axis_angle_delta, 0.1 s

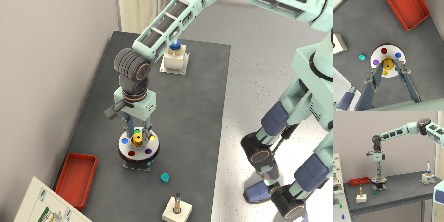R 641 -29 111, 0 0 -100, 64 -77 0, 41. Camera 817 684 1105, -22 -60 -77, -94 34 1

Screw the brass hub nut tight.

position: 0.0 0.0 0.0; rotation: 0.00 0.00 1.00 28.6
